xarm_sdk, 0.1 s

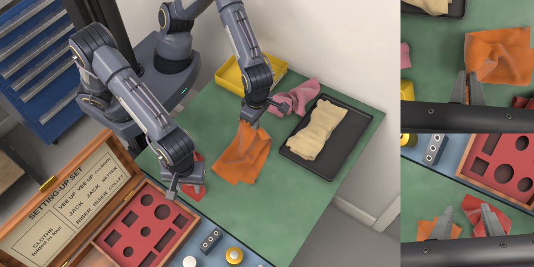R 518 -291 172, 0 0 -100, -87 -50 0, 42. L 534 24 121, 0 0 -100, 1 -100 0, 4. Camera 889 -548 1091, -41 38 -83, 78 62 -10
right.set_servo_cartesian([518.2, -290.9, 171.9, -180.0, 0.1, -59.9])
right.set_gripper_position(323)
left.set_servo_cartesian([533.7, 24.2, 120.8, -179.7, 0.1, 0.4])
left.set_gripper_position(34)

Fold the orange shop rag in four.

right.set_servo_cartesian([518.3, -291.0, 171.9, -180.0, 0.1, -59.9])
left.set_servo_cartesian([533.9, 46.8, 102.0, -179.7, 0.1, 0.4])
left.set_gripper_position(0)
